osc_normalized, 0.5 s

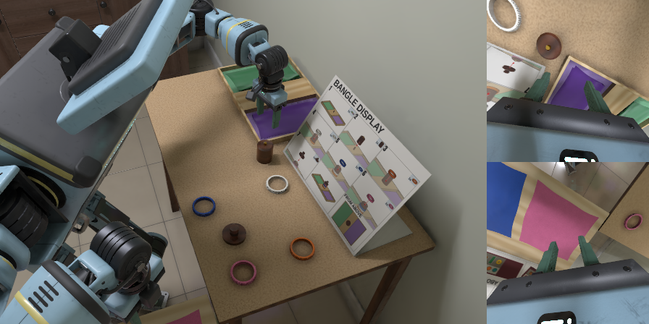R 333 -302 220, 0 1 -100, 26 97 1, 40. L 431 411 116, 0 0 -100, -75 66 0, 66. Base. Camera 595 -605 1011, -16 66 -73, 97 24 1

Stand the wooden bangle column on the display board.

[0.000, 0.000, 0.000, 0.000, 0.000, 0.000, 0.27, 0.075, -0.369, -0.082, 0.000, 0.000, 0.000, -0.38, 0.000, 0.000, 0.000]
